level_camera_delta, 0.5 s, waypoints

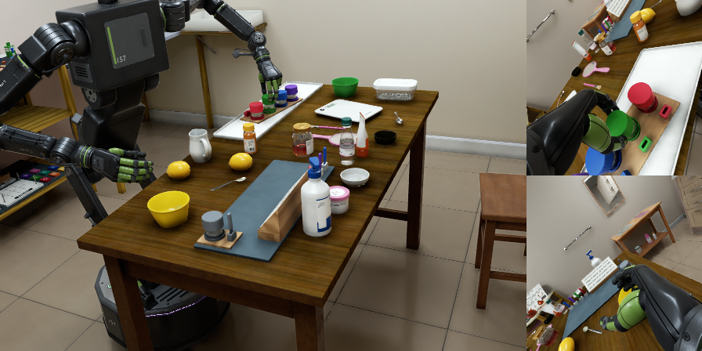R -377 601 1346, 88 26 39, 41 0 -91, 66, tips 15 6 124, 21 87 125, 4 87 125, -12 87 122, -27 88 110. L -37 688 2065, -1 100 0, -44 -1 90, 45, tips 16 -15 125, 24 -76 125, 5 -75 125, -10 -43 56, -22 -42 51. Base. Camera 1514, -4 45 89, 100 9 0

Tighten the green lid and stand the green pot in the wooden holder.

R500500500500500500501t500501500m500501500r500500500l500501500 L501512500500500500485t501474494i498513497m500512497r500500500l500500500 B500500500
